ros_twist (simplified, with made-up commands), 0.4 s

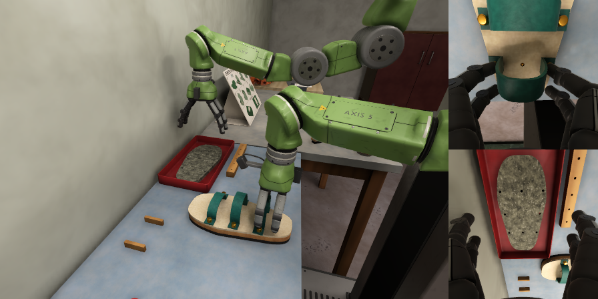R 551 -134 922, 1 0 -100, -100 2 -1, 126, tips 18 -74 147, 18 74 147, -18 74 147, -18 -74 147. L 290 123 830, 3 0 -100, -7 -100 -1, 61, tips 18 36 146, 18 -41 145, -18 -41 146, -18 41 147. Base. Camera 286 569 1224, 23 -85 -47, -96 -27 2

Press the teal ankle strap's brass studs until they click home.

right_twist: {linear: {x: 0.000, y: 0.000, z: 0.000}, angular: {x: 0.00, y: 0.00, z: 0.00}}
right_gripper: {position: 0.126}
right_thumb: {thumb_x: 0.000, thumb_y: 0.000, thumb_z: 0.000}
right_index: {index_x: 0.000, index_y: 0.000, index_z: 0.000}
right_middle: {middle_x: 0.000, middle_y: 0.000, middle_z: 0.000}
right_ring: {ring_x: 0.000, ring_y: 0.000, ring_z: 0.000}
left_twist: {linear: {x: 0.001, y: 0.002, z: 0.000}, angular: {x: -0.32, y: 0.01, z: 0.00}}
left_gripper: {position: 0.072}
left_thumb: {thumb_x: -0.002, thumb_y: -0.014, thumb_z: -0.003}
left_index: {index_x: 0.000, index_y: 0.000, index_z: 0.004}
left_middle: {middle_x: 0.000, middle_y: 0.000, middle_z: 0.000}
left_ring: {ring_x: 0.000, ring_y: 0.000, ring_z: 0.000}
cmd_vel: {linear: {x: 0.000, y: 0.000}, angular: {z: 0.000}}
